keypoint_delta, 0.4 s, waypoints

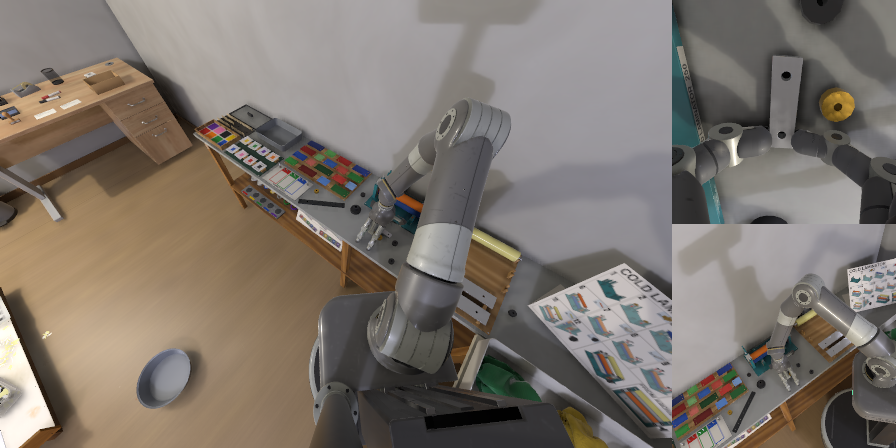R 200 895 550, 0 100 0, -67 0 -75, 15, tips 0 -22 158, 30 118 163, 0 16 159, -30 118 163. Base. Camera 896, 0 84 54, 100 0 0

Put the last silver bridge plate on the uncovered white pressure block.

R485500513488501488508500511t500503499i500493504m500496499r500496504 B500500500
